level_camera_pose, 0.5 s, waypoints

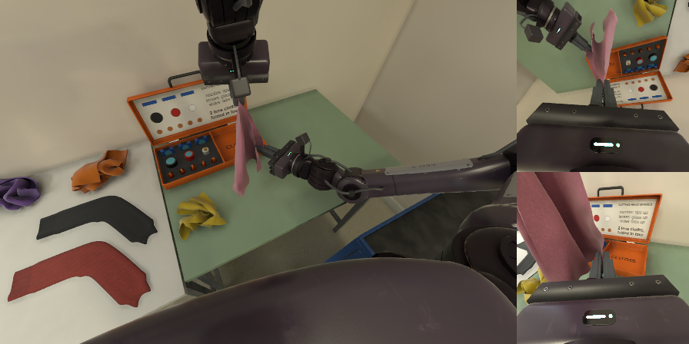R 8 461 418, -76 20 62, 63 0 78, 2. L -42 255 374, -3 94 35, -100 0 -8, 2. Base. Head -16 54. Camera 640, 0 82 58, 100 0 0
R502615355424520562563500578002 L489564343497594535400500492002 B500500500 E500500

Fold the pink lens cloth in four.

R510609354416538539541497591000 L488565339508590543401502514000
